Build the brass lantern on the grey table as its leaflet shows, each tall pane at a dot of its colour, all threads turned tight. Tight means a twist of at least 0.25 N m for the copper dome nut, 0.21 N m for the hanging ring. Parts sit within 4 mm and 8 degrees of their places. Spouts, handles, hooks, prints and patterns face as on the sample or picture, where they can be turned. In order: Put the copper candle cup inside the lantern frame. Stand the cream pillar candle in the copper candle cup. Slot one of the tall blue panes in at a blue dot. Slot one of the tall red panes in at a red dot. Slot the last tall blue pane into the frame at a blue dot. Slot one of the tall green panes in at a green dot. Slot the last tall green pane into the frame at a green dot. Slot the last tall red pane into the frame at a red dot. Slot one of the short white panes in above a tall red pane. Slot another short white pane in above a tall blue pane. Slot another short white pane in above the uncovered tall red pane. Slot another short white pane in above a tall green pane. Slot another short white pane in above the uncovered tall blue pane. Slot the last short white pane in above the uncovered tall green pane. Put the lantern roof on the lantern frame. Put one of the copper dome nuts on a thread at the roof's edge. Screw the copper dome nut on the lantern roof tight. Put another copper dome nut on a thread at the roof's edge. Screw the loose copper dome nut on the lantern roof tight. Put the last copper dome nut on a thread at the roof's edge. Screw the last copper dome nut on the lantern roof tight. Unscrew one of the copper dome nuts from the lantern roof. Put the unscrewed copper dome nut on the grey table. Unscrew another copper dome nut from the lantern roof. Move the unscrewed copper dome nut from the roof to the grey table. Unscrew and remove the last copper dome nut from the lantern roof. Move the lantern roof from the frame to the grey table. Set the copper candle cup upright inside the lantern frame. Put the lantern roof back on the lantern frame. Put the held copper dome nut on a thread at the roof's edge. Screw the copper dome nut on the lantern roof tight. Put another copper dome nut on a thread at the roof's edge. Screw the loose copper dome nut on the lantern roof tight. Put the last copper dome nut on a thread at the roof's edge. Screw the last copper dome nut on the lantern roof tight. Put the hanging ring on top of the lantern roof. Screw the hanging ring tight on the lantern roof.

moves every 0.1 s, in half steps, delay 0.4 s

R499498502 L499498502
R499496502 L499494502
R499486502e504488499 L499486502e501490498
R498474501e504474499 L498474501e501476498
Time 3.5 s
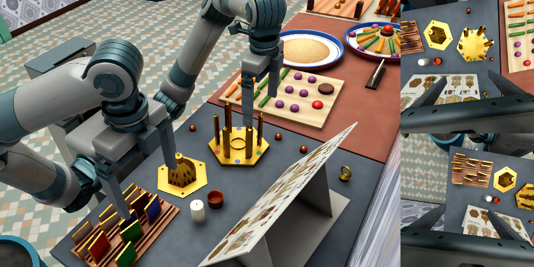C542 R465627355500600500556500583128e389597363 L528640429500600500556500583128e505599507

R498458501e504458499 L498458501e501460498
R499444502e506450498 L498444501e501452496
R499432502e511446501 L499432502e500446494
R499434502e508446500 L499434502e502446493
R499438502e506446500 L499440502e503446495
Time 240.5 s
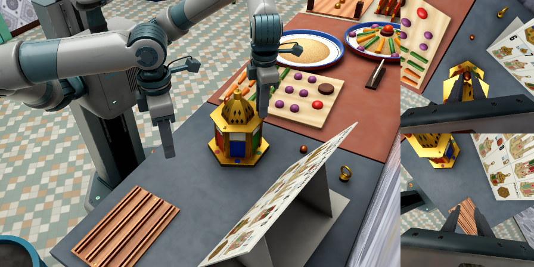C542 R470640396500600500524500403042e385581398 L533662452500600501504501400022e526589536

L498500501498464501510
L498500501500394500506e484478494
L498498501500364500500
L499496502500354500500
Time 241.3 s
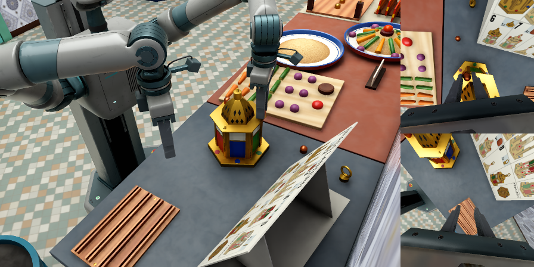C542 R470640396500600500524500403042e385581398 L533662452500600500477500403028e529593537

L499498502500536500488
L499498502500608500500
L499498502500636500500
L499498502500644500500
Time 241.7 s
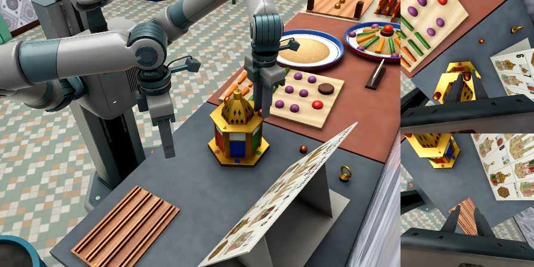C542 R469640396500600500524500403042e385581398 L533662452500600500553500415028e524587536

L499498502500646500500e527540499
L499498502500648500504
L499498502500632500500
L499498502500554500500
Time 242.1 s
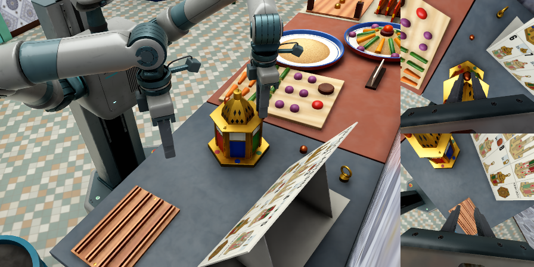C542 R470640396500600500524500403042e385581398 L533662452500600500493500400023e527591537

L499498502500464500510e493492496
L498498501500394500505
L498498501500364500500
L501498502500354500500
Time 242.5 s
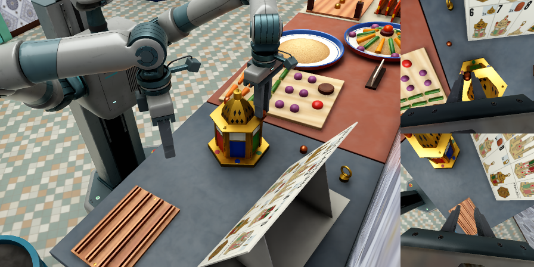C542 R470640396500600500524500403042e384581398 L533662452500600500431500428023e530596537

L501498502500354500500
L501498502500354500500e469462492
L499498502499368498500
L499498502499442498500
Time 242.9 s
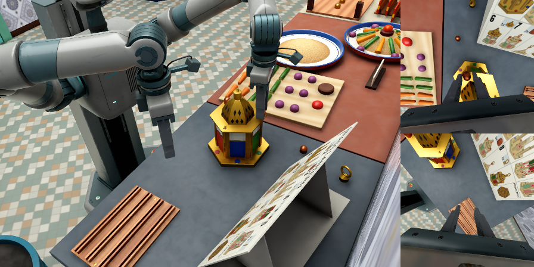C542 R469640396500600500524500403042e384581398 L533662452500600500477500403033e529593537

L499498502500530500488
L499498502500598500500
L499498502500628500500
L499498502500636500500
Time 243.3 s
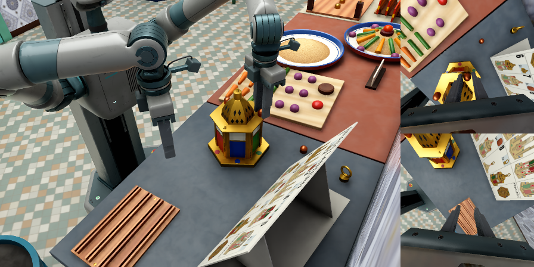C542 R469640396500600500524500403042e385581398 L533662452500600500553500415028e524587536

L499498502500636500500
L499498502500636500504e524538495
L499498502500630500500
L499498502500594500500
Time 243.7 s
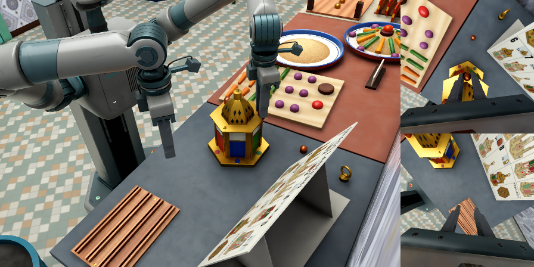C542 R470640396500600500524500403042e385581398 L533662452500600500508500400023e526589537

hold
L499498502500518500500
hold
hold
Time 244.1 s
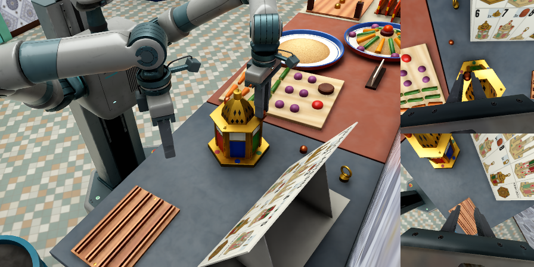C542 R470640396500600500524500403042e384581398 L533662452500600500437500422023e530595537

hold
hold
hold
L499498502500458500510
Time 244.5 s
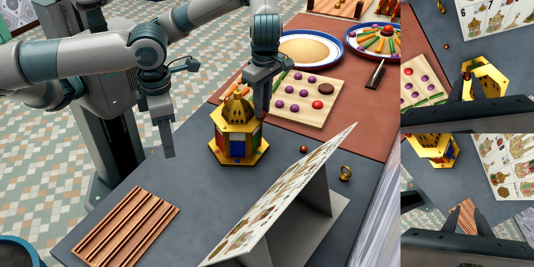C542 R469640396500600500524500403042e384581398 L533662452500600500427500432023e531597537

L499498502500414500505e486480494
L498498501500378500500
L499498502500366500500
L501498502500364500500
L501498502500364500500e473468491
L501498502500364500500
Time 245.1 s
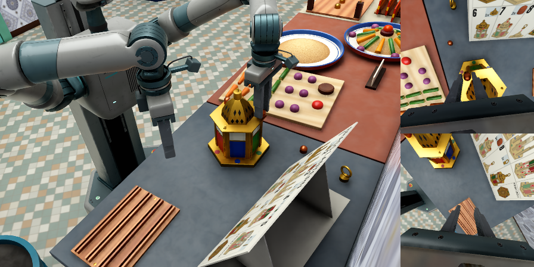C542 R470640396500600500524500403042e384581398 L533662452500600500448500415028e530596537

L499498502500378500500
L499498502500452500500
L499498502500540500488
L499498502500608500500
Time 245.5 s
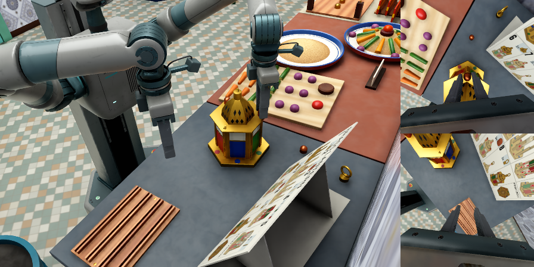C542 R470640396500600500524500403042e385581398 L533662452500600500522500402028e527590537

L499498502500638500500
L499498502498646501500e527538501
L499498502498646501500
L499498502500646500500
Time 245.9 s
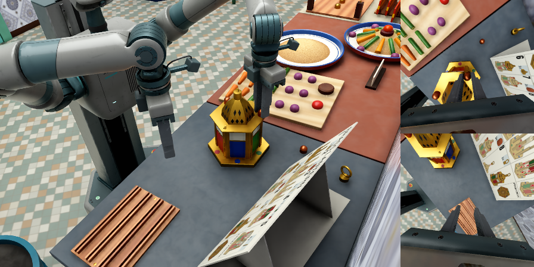C542 R469640396500600500524500403042e385581398 L533662452500600500542500409022e524587536

L501498502500632500500
L499498502500554500500
L498498501500464500510
L498498501500394500505e484476494
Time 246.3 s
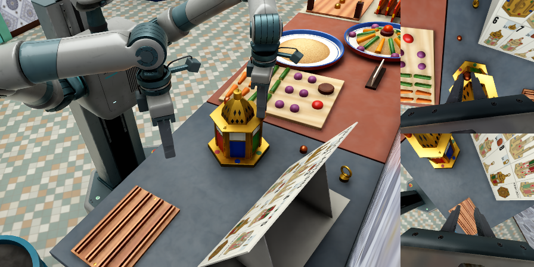C542 R470640396500600500524500403042e384581398 L533662452500600500462500407022e528593537

L498498501500364500500
L499498502500354500500
L501498502500354500500
L501498502500354500500e471466492
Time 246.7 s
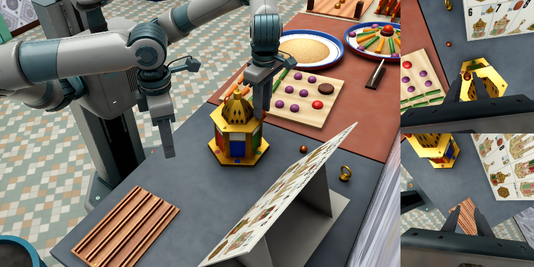C542 R469640396500600500524500403042e384581398 L533662452500600500441500419032e531596537

L501498502500368500500
L499498502500446500500
L499498502500536500489
L499498502500608500500
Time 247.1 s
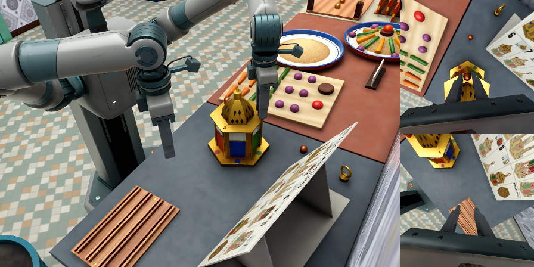C542 R469640396500600500524500403042e384580398 L533662452500600500518500402027e527591537

L501500502498636501500
L499500502498644501500e527538501
L499498502498646501500
L497498503499646498500
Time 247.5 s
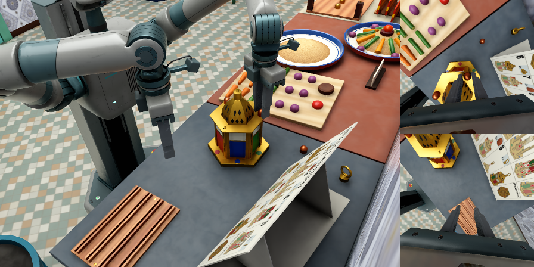C542 R469640396500600500524500403042e384581398 L533662452500600500541500409027e524587536

L499498502500632500500
L499498502500554500500
L499496502500464500505
L499496502500392500500e482474497
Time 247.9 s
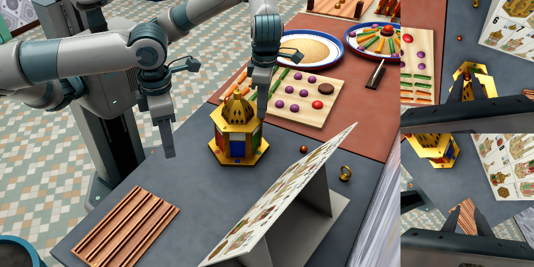C542 R470640396500600500524500403042e385581398 L533662452500600500462500407022e529593537

L499496502500364500500
L499498502500354500500
L498498501500354500500
L498500501500354500500
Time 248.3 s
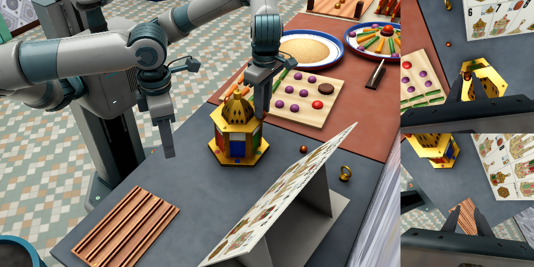C542 R469640396500600500524500403042e384581398 L533662452500600500441500419027e531597537

L499498502499368498500e470466490
L499498502499442498500
L499496502500530500489
L499498502500598500500
